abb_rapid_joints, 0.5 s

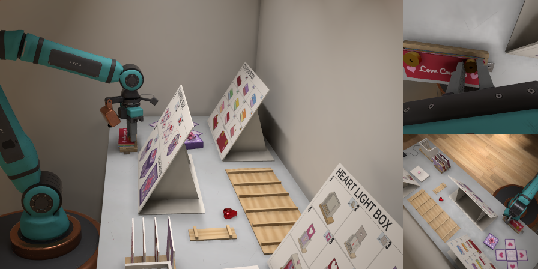R joints 9 -25 133 0 72 164, 387 -50 48, 0 0 -100, 12 -99 0, 22. Base. Camera -43 -1736 727, 36 86 -36, 93 -37 3
MoveAbsJ [8.8,-24.6,132.8,0.1,71.7,164.4], vmax, fine, tool0;
g_MoveTo 22.3;
Set_base [0.0,0.0,0.0];

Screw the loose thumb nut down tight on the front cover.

MoveAbsJ [8.8,-24.6,132.8,0.1,71.7,164.5], vmax, fine, tool0;
g_MoveTo 33.3;
Set_base [0.0,0.2,0.0];
